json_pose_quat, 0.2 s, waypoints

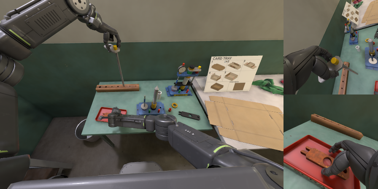R 490 202 23, 9 35 -93, 99 -16 3, 58, tips 13 6 105, 20 72 105, 6 80 105, -8 34 55, -18 33 50. L 625 113 470, -1 0 -100, -70 72 0, 35, tips 13 -14 105, 21 -61 105, 5 -61 105, -8 -36 47, -18 -35 43. Base. Head -3 50. Camera 132 -2 688, 64 -3 -77, -5 -100 0
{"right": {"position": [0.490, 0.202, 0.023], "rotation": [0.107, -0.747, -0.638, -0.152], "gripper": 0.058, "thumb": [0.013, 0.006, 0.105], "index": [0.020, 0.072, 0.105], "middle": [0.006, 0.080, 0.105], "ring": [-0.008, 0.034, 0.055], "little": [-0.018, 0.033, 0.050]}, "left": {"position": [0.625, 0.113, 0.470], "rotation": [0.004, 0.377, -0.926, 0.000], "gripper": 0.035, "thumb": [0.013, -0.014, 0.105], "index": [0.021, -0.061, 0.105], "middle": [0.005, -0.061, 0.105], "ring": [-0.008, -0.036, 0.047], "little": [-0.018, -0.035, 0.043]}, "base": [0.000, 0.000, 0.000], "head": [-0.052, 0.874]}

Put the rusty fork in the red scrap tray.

{"right": {"position": [0.488, 0.196, 0.062], "rotation": [0.106, -0.746, -0.640, -0.150], "gripper": 0.054, "thumb": [0.012, 0.006, 0.105], "middle": [0.006, 0.074, 0.106], "little": [-0.018, 0.033, 0.049]}, "left": {"position": [0.624, 0.113, 0.472], "gripper": 0.020, "thumb": [0.016, -0.052, 0.090], "index": [0.018, -0.042, 0.099], "middle": [0.004, -0.043, 0.098]}, "head": [-0.051, 0.874]}
